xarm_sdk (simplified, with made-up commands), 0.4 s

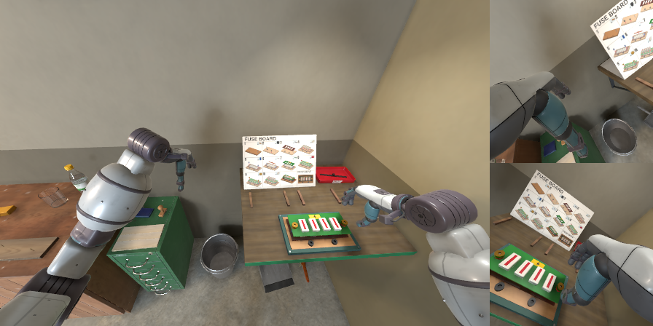R 544 -370 170, 14 2 -99, 98 13 14, 63, tips 21 16 153, 34 100 155, 9 100 154. L 649 298 212, 0 0 -100, -100 0 0, 119, tips 21 13 152, 30 -130 154, 6 -130 154. Base. Camera 140 7 683, 79 6 -61, 8 -100 0
right.set_servo_cartesian([544.4, -370.3, 170.1, 171.8, -0.1, 97.8])
right.set_gripper_position(452)
right.move_thumb(21.0, 16.1, 152.9)
right.move_index(33.6, 99.9, 154.8)
right.move_middle(8.9, 99.8, 154.4)
left.set_servo_cartesian([649.2, 298.3, 211.7, -179.8, -0.1, -90.0])
left.set_gripper_position(850)
left.move_thumb(21.4, 13.5, 151.9)
left.move_index(30.0, -129.6, 153.6)
left.move_middle(5.8, -130.1, 154.5)
base.move(0.0, 0.0, 0.0)

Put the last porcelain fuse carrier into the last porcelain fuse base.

right.set_servo_cartesian([539.2, -381.4, 167.1, 168.6, 0.0, 98.0])
right.set_gripper_position(450)
right.move_thumb(20.6, 16.1, 152.9)
right.move_index(33.4, 99.9, 154.8)
right.move_middle(9.0, 99.6, 154.4)
left.set_servo_cartesian([649.2, 298.5, 210.3, -179.9, 0.0, -90.0])
base.move(-0.2, 0.0, 0.0)
